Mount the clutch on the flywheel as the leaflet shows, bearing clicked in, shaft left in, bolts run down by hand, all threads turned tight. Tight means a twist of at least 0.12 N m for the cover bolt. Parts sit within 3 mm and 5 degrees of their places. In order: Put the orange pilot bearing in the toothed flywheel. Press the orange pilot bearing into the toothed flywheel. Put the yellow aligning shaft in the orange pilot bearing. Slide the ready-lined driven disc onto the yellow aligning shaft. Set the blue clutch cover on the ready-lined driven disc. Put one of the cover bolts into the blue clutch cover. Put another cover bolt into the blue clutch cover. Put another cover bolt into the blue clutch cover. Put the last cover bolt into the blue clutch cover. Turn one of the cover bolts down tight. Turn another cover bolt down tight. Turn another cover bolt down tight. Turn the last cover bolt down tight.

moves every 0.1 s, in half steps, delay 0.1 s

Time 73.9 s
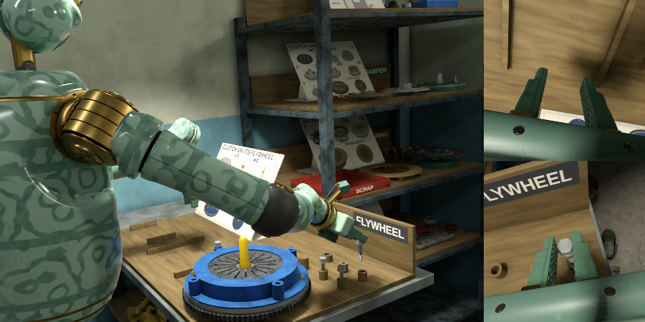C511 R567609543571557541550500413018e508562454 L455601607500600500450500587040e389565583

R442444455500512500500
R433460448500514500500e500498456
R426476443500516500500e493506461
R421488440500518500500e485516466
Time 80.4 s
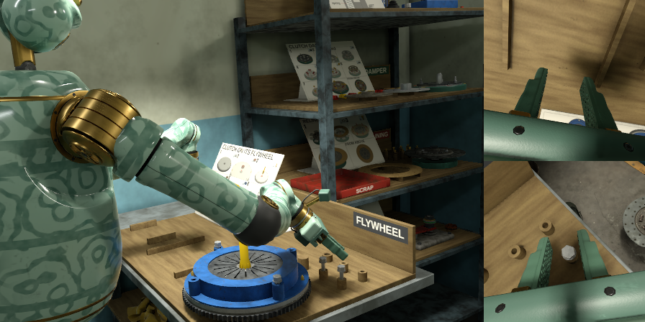C511 R555618535571571501501500400031e501570464 L455601607500600500450500587040e389565583

R500538502
R500524500
R498512498
hold
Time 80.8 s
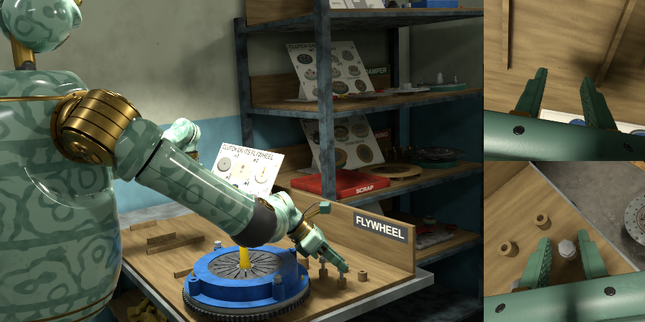C511 R555626535571571501501500400031e499571466 L455601607500600500450500587040e389565583

hold
R500500500500500500469
hold
hold
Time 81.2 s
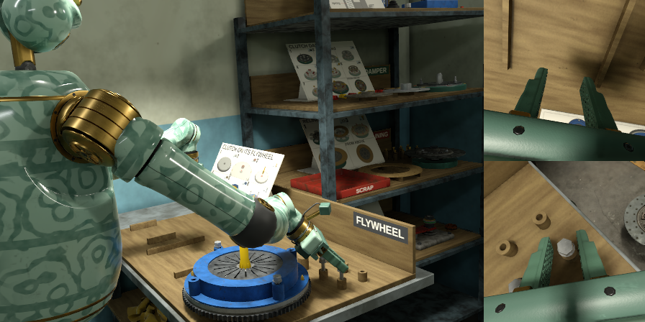C511 R555626535571571501501500400015e499571466 L455601607500600500450500587040e389565583

hold
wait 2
R498482500
R498464500
R500450500e515486490
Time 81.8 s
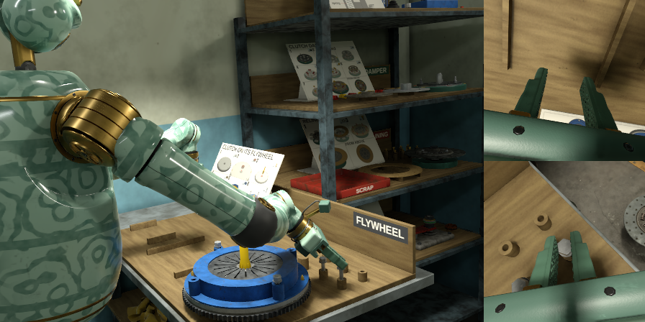C511 R555622535571571501501500400016e500571465 L455601607500600500450500587040e389565583

R498440500e517484490
R489442506500494500500
R476450513500484500500
R460462521500474500500
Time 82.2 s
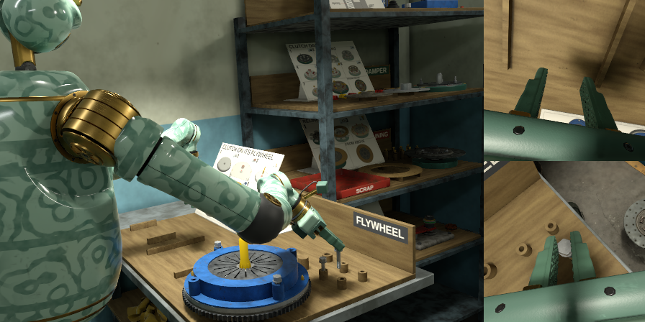C511 R553612536570571504505500400016e502568463 L455601607500600500450500587040e389565583

R449470527500468500500
R443474530500466500500
R441474530500464500500
R441476530500466500500
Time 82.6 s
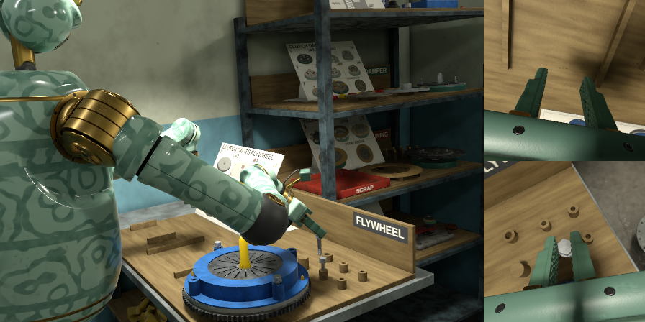C511 R541605543568571521530500404016e504568459 L455601607500600500450500587040e389565583

R441476530502466500500
R443476530502466500500
R447480525500468500500
R464496517500478502500
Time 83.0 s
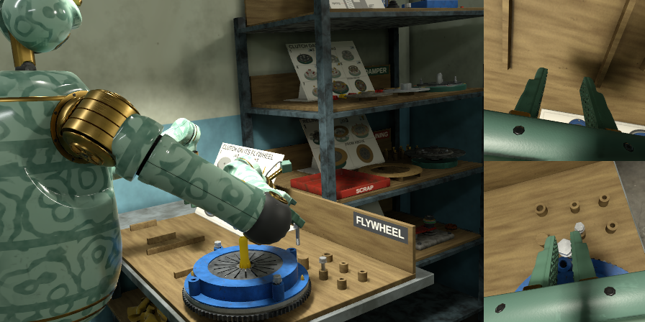C511 R528600549560570538553500415016e505566457 L455601607500600500450500587040e389565583

R483510508500490502500
R496512501
hold
hold
